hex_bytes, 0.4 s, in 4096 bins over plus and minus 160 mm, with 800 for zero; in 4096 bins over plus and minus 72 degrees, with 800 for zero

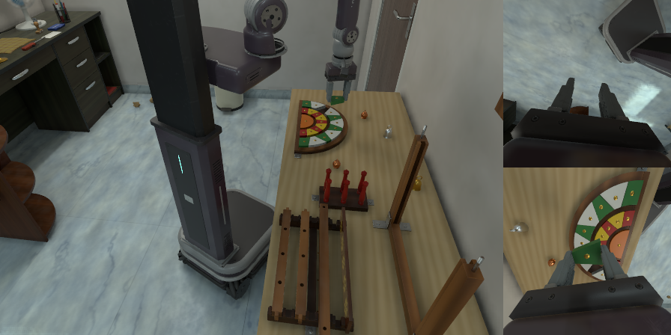R 281 593 1076, 0 100 0, -100 0 -8, 49. L -379 593 1415, 0 100 0, 6 0 -100, 47. Base. Camera 745, -3 65 76, 100 4 0

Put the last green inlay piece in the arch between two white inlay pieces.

3387F18748037F85D98A37FE7F980480080080080C800800800
